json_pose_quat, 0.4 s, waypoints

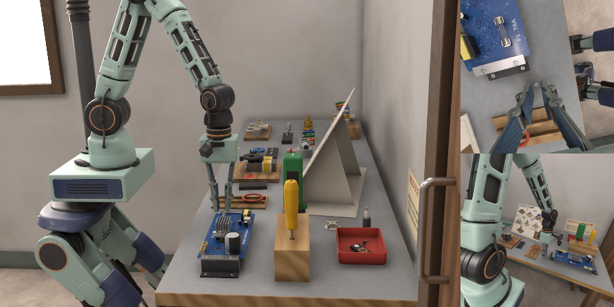R 360 -105 36, -1 0 -100, -100 -2 1, 17. Base. Camera 612 -1420 556, -16 95 -28, 99 15 -5
{"arm": {"position": [0.360, -0.105, 0.036], "rotation": [0.005, 0.713, -0.701, -0.005], "gripper": 0.017}, "base": [0.000, 0.000, 0.000]}

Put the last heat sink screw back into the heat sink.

{"arm": {"position": [0.360, -0.104, 0.028], "rotation": [0.005, 0.714, -0.701, -0.004]}}
